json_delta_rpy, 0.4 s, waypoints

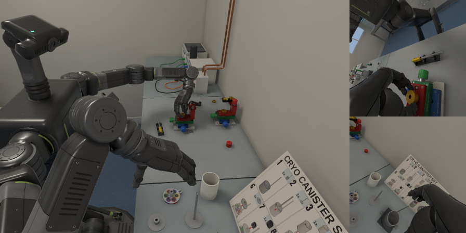R 384 -308 356, 0 0 -100, 98 20 0, 96, tips 15 -12 123, 21 106 124, 4 106 125, -13 107 122, -28 104 102. L 513 348 84, 17 -18 -97, 72 70 0, 26, tips 17 -28 123, 25 -69 125, 5 -68 125, -10 -40 60, -22 -40 54. Base. Camera 382 -627 746, 7 82 -57, 100 -8 2

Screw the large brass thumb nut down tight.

{"right": {"position": {"x": -3.8, "y": 2.3, "z": 2.0}, "rotation": {"roll": 0.0, "pitch": -0.2, "yaw": 0.0}}, "left": {"position": {"x": -3.8, "y": 2.3, "z": 2.0}, "rotation": {"roll": 0.4, "pitch": 0.2, "yaw": 47.5}, "grip": 0.30, "thumb": {"thumb_x": 0.0, "thumb_y": 2.1, "thumb_z": 0.1}, "index": {"index_x": -0.1, "index_y": 0.7, "index_z": -0.2}, "middle": {"middle_x": 0.0, "middle_y": -1.2, "middle_z": 0.0}, "ring": {"ring_x": 0.0, "ring_y": 0.0, "ring_z": 0.4}, "little": {"little_x": 0.3, "little_y": 0.0, "little_z": 0.1}}, "base": {"forward": 0.4, "left": 0.1, "turn_left": -0.1}}
